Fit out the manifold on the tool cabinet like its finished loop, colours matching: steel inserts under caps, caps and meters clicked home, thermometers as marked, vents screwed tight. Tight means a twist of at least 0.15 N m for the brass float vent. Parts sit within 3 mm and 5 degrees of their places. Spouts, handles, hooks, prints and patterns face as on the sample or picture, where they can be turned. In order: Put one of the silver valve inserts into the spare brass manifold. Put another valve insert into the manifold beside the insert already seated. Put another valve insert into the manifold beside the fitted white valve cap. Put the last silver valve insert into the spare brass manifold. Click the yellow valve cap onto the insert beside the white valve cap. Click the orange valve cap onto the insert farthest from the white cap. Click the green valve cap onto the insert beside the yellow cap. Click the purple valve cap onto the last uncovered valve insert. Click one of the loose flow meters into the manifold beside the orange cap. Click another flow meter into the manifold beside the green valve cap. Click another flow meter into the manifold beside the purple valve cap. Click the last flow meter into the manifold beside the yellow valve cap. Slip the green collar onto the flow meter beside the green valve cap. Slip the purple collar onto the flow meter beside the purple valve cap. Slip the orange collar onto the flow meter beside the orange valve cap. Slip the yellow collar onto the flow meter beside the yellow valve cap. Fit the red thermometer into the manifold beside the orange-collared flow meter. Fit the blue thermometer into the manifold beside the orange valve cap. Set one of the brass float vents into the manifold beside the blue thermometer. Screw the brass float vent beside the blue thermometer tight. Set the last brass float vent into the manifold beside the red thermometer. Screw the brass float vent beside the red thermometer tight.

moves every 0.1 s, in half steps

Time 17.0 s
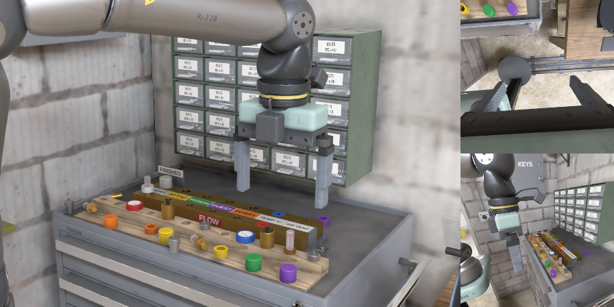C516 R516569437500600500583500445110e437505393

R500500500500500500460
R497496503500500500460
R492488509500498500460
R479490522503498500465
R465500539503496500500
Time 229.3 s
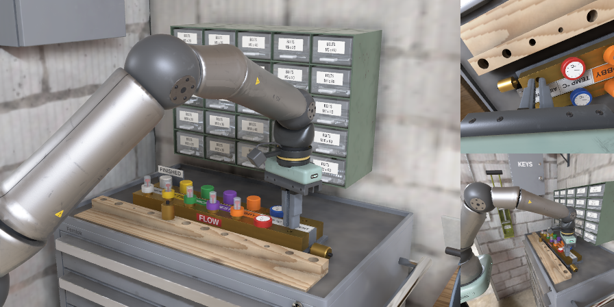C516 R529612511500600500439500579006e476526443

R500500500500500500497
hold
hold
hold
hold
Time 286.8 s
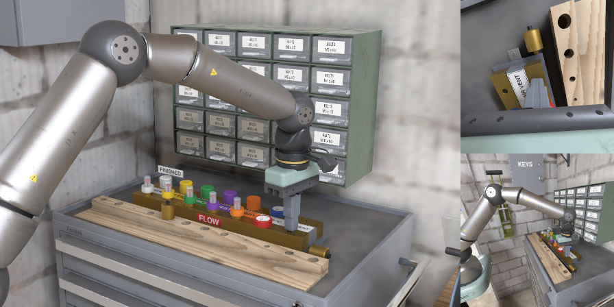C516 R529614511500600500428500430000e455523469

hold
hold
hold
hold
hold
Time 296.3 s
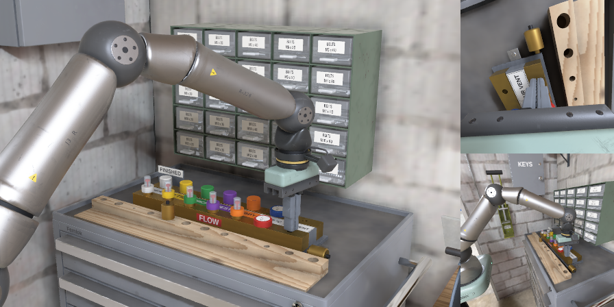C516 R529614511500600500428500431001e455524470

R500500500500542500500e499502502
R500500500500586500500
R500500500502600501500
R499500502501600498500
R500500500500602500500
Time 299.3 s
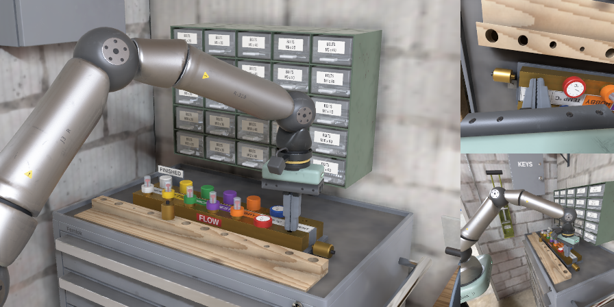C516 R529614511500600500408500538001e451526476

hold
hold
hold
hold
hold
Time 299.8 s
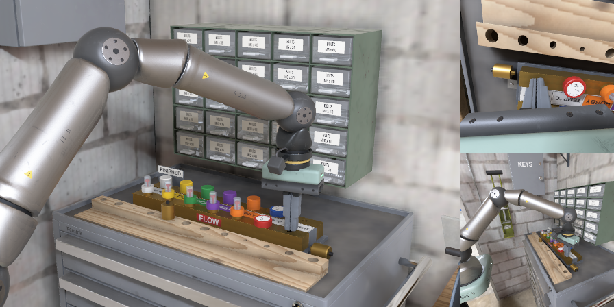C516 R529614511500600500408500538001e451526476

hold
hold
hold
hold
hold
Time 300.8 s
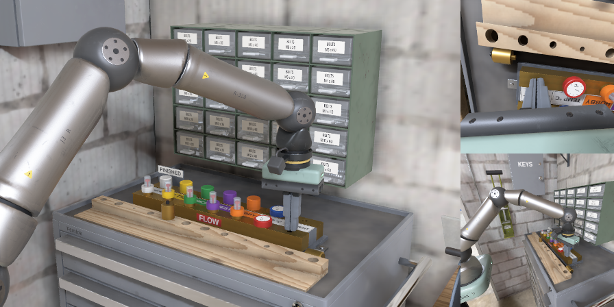C516 R529614511500600500408500538001e451526476

hold
hold
hold
hold
hold
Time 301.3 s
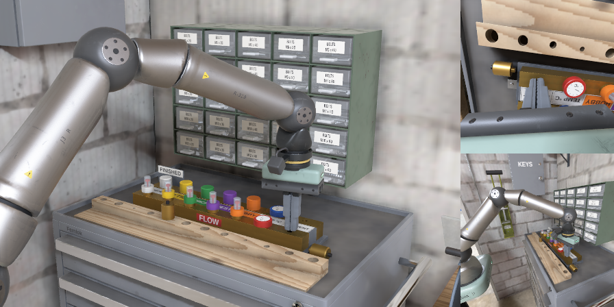C516 R529614511500600500408500538001e451526476

hold
hold
hold
hold
hold
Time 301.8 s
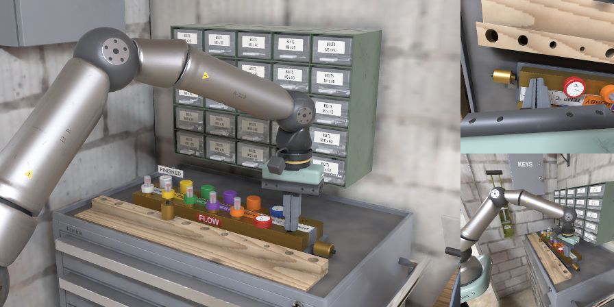C516 R529614511500600500408500538001e451526476

hold
hold
hold
hold
hold
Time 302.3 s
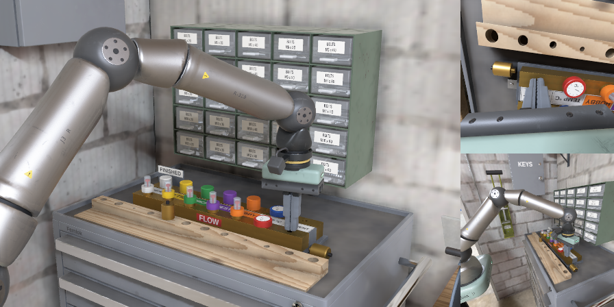C516 R529614511500600500408500538001e451526476

hold
hold
hold
hold
hold
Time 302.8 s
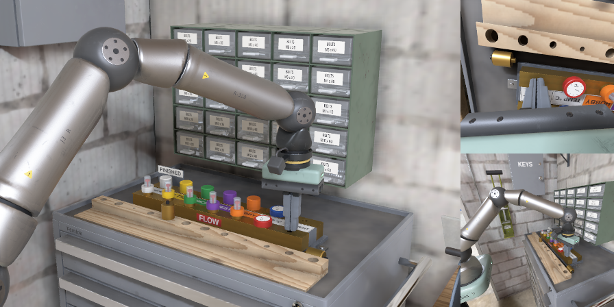C516 R529614511500600500408500538001e451526476

hold
hold
hold
hold
hold
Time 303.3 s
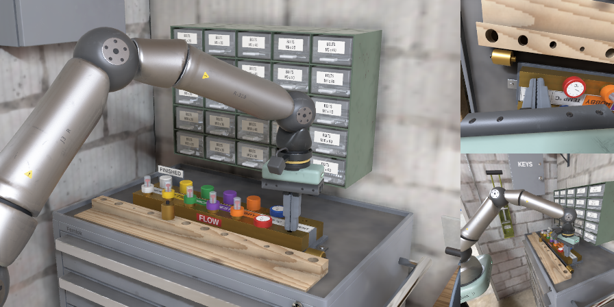C516 R529614511500600500408500538001e451526476

hold
hold
hold
hold
hold
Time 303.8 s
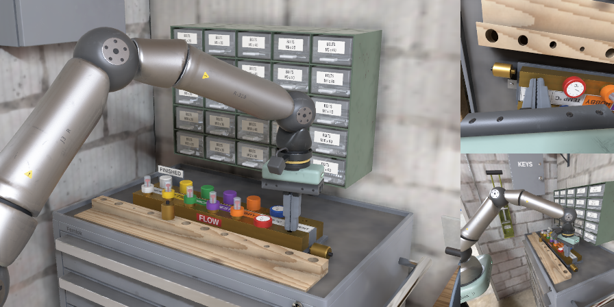C516 R529614511500600500408500538001e451526476

hold
hold
hold
hold
hold
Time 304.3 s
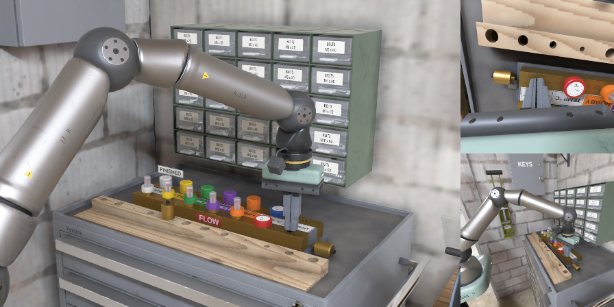C516 R529614511500600500408500538001e451526476

hold
hold
hold
hold
hold
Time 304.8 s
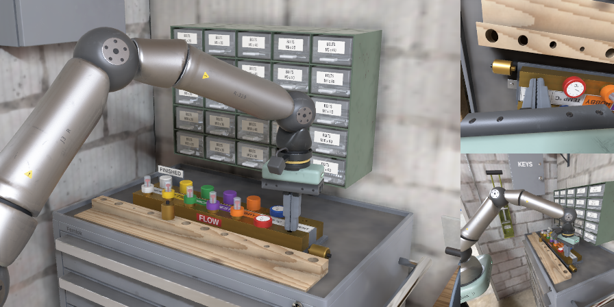C516 R529614511500600500408500538001e451526476

hold
hold
hold
hold
hold
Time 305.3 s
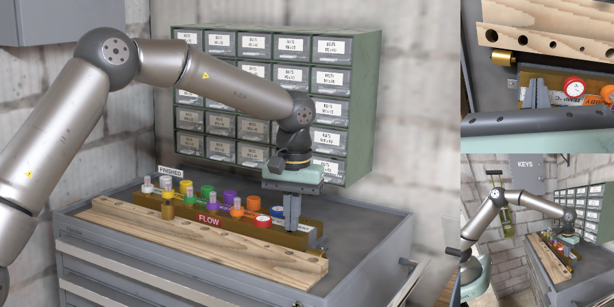C516 R529614511500600500408500538001e451526476

hold
hold
hold
hold
hold
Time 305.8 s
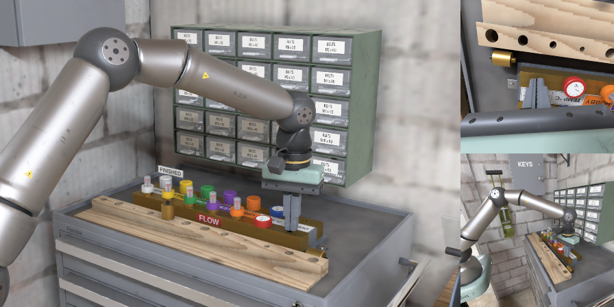C516 R529614511500600500408500538001e451526476

hold
hold
hold
hold
hold
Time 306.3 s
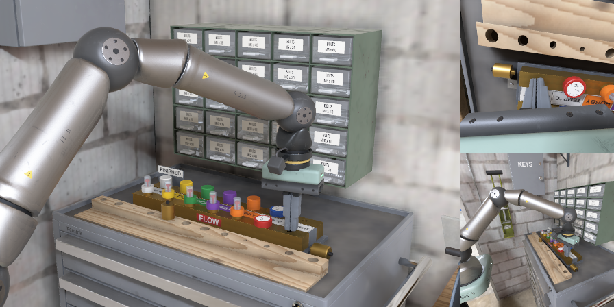C516 R529614511500600500408500538001e451526476

hold
hold
hold
hold
hold
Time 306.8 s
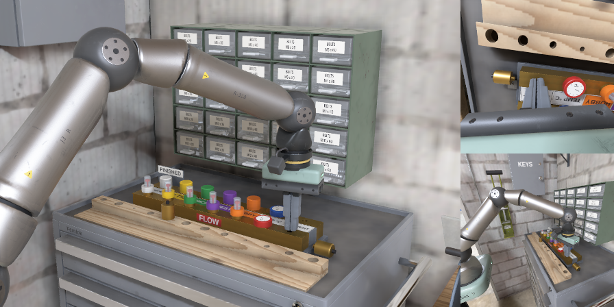C516 R529614511500600500408500538001e451526476

hold
hold
hold
hold
hold
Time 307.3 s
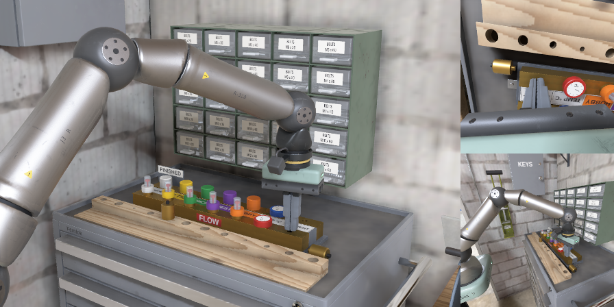C516 R529614511500600500408500538001e451526476

hold
hold
hold
hold
hold
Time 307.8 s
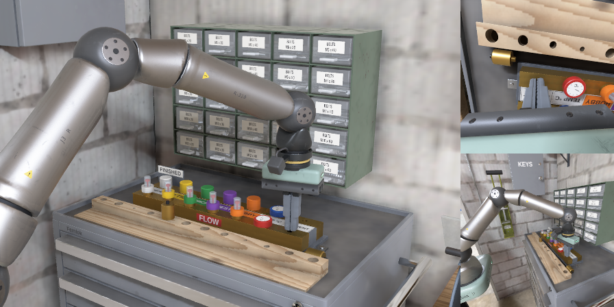C516 R529614511500600500408500538001e451526476

hold
hold
hold
hold
hold
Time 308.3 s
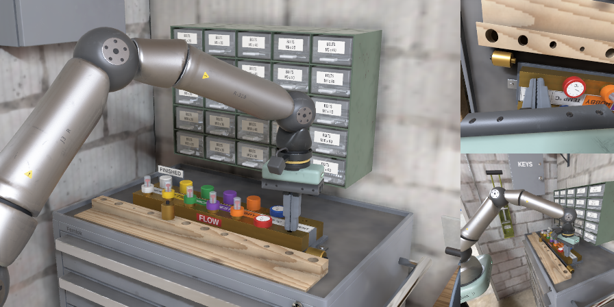C516 R529614511500600500408500538001e451526476

hold
hold
hold
hold
hold
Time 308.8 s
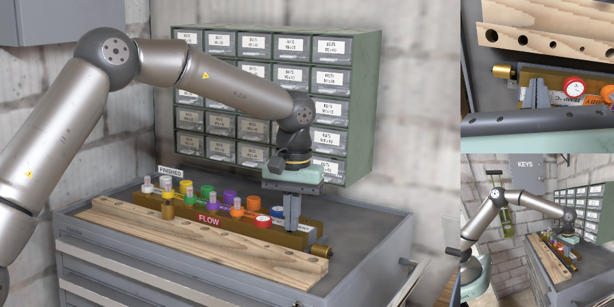C516 R529614511500600500408500538001e451526476

hold
hold
hold
hold
hold
